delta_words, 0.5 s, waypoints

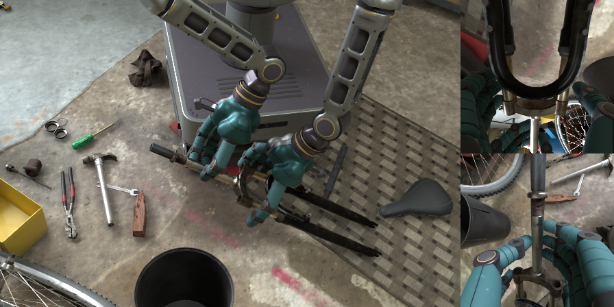R 9 1106 880, -41 87 -28, -8 27 96, 19, tips 0 -25 231, 37 22 235, 0 22 235, -37 22 234. L 151 1187 864, -46 89 1, -4 -1 -100, 165, tips 0 98 232, 37 -96 235, 0 -96 235, -37 -96 235. Camera 1402, 5 76 65, 100 -7 0

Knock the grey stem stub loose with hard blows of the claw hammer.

R left 36 down 42 near 1 ccw 1 tipright 5 close 15t500517493i500490496m500487496r500490496 L right 33 up 58 open 1t500501500i500500500m500500500r500500500
